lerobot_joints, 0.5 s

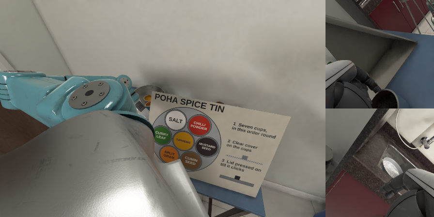R joints 7 94 -13 120 49 -73 88, 415 -500 1000, 0 -1 -100, 67 -74 0, 96, tips 15 -12 123, 21 106 124, 4 106 125. L joints 105 136 -123 115 112 -61 -87, 150 467 888, 1 -1 -100, -59 81 -1, 41, tips 15 -8 125, 15 -84 125, 6 -44 74. Torso joints 339. Base. Head 68 45. Camera 88 75 1397, 26 66 -71, 93 -37 0
{"right_j1.pos": 7.2, "right_j2.pos": 94.2, "right_j3.pos": -13.2, "right_j4.pos": 120.2, "right_j5.pos": 49.5, "right_j6.pos": -73.1, "right_j7.pos": 87.9, "right_grip.pos": 100, "right_thumb_x.pos": 15.1, "right_thumb_y.pos": -11.9, "right_thumb_z.pos": 123.1, "right_index_x.pos": 21.2, "right_index_y.pos": 105.6, "right_index_z.pos": 124.3, "right_middle_x.pos": 4.1, "right_middle_y.pos": 106.2, "right_middle_z.pos": 125.3, "left_j1.pos": 104.7, "left_j2.pos": 136.3, "left_j3.pos": -123.3, "left_j4.pos": 115.4, "left_j5.pos": 112.2, "left_j6.pos": -60.8, "left_j7.pos": -87.2, "left_grip.pos": 42, "left_thumb_x.pos": 14.9, "left_thumb_y.pos": -8.5, "left_thumb_z.pos": 124.5, "left_index_x.pos": 15.0, "left_index_y.pos": -84.4, "left_index_z.pos": 125.4, "left_middle_x.pos": 6.2, "left_middle_y.pos": -43.6, "left_middle_z.pos": 73.9, "t1.pos": 339.1, "forward.pos": 0.0, "left.pos": 0.0, "turn_left.pos": 0.0, "pan.pos": 68.1, "tilt.pos": 45.0}

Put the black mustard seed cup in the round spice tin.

{"right_j1.pos": 7.2, "right_j2.pos": 94.2, "right_j3.pos": -13.2, "right_j4.pos": 120.2, "right_j5.pos": 49.5, "right_j6.pos": -73.1, "right_j7.pos": 87.9, "right_grip.pos": 100, "right_thumb_x.pos": 15.0, "right_thumb_y.pos": -11.9, "right_thumb_z.pos": 123.1, "right_index_x.pos": 21.2, "right_index_y.pos": 105.6, "right_index_z.pos": 124.3, "right_middle_x.pos": 4.0, "right_middle_y.pos": 106.1, "right_middle_z.pos": 125.3, "left_j1.pos": 103.7, "left_j2.pos": 136.3, "left_j3.pos": -120.6, "left_j4.pos": 116.1, "left_j5.pos": 113.1, "left_j6.pos": -62.0, "left_j7.pos": -86.3, "left_grip.pos": 21, "left_thumb_x.pos": 15.3, "left_thumb_y.pos": -22.8, "left_thumb_z.pos": 123.5, "left_index_x.pos": 15.4, "left_index_y.pos": -70.0, "left_index_z.pos": 124.5, "left_middle_x.pos": 6.3, "left_middle_y.pos": -43.7, "left_middle_z.pos": 69.4, "t1.pos": 339.1, "forward.pos": -0.1, "left.pos": 0.1, "turn_left.pos": 0.0, "pan.pos": 68.1, "tilt.pos": 45.0}
